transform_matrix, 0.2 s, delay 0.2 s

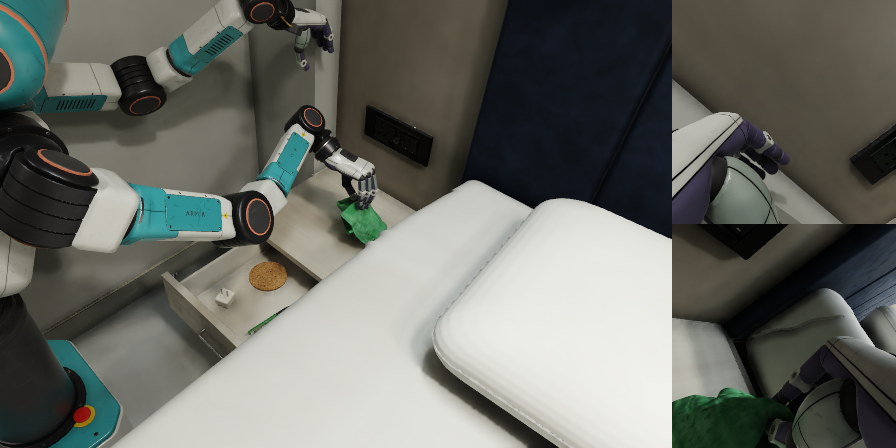R 757 -219 250, -10 -35 -93, 48 -83 26, 4, tips 14 38 122, 21 57 122, 4 57 124, -12 49 119, -28 52 106. L 819 0 512, 26 0 -97, -97 0 -26, 60, tips 15 -10 122, 21 -85 123, 4 -85 123, -12 -86 120, -27 -87 105. Camera 28 -778 1035, 55 48 -69, 69 -73 4
right matrix: 0.870 0.484 -0.097 0.757 0.426 -0.835 -0.349 -0.219 -0.250 0.263 -0.932 0.250; gripper: 0.004; thumb: 0.014 0.038 0.122; index: 0.021 0.057 0.122; middle: 0.004 0.057 0.124; ring: -0.012 0.049 0.119; little: -0.028 0.052 0.106
left matrix: -0.001 -0.966 0.258 0.819 -1.000 0.000 -0.002 0.000 0.002 -0.258 -0.966 0.512; gripper: 0.060; thumb: 0.015 -0.010 0.122; index: 0.021 -0.085 0.123; middle: 0.004 -0.085 0.123; ring: -0.012 -0.086 0.120; little: -0.027 -0.087 0.105

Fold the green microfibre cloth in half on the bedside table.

right matrix: 0.872 0.487 -0.041 0.761 0.423 -0.793 -0.438 -0.221 -0.246 0.365 -0.898 0.231; gripper: 0.000; thumb: 0.017 0.052 0.116; index: 0.020 0.049 0.119; middle: 0.004 0.052 0.122
left thumb: 0.015 -0.009 0.122; ring: -0.013 -0.086 0.120; little: -0.028 -0.086 0.105
